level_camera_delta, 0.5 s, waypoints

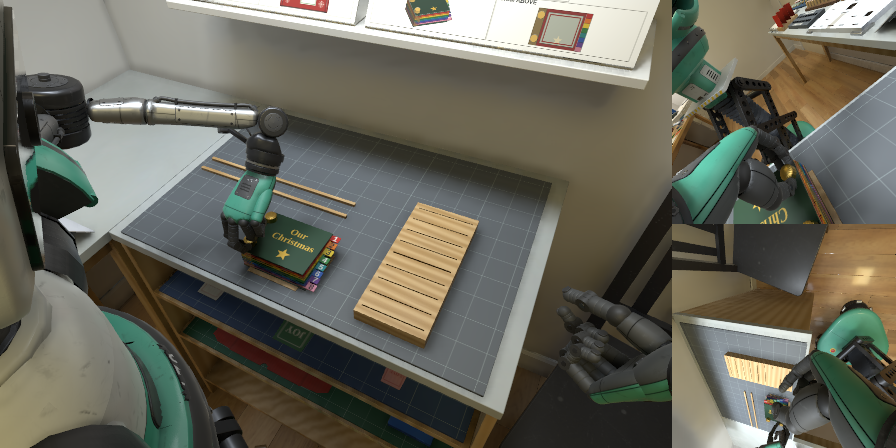R 239 430 280, -43 13 90, 9 99 -10, 6, tips 15 32 124, 15 63 126, 7 44 74, -10 40 66, -21 39 60. L -195 598 563, 1 100 -1, 52 0 85, 16, tips 15 -32 124, 23 -62 125, 6 -63 124, -10 -41 58, -21 -39 53. Base. Camera 667, -4 71 70, 100 6 0

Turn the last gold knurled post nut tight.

R500499500500500500501t500500500i500500500m500500500r500500500l500500500 L501499500501570501503t500501500i500498500m500499500r500500500l500500501 B500500500
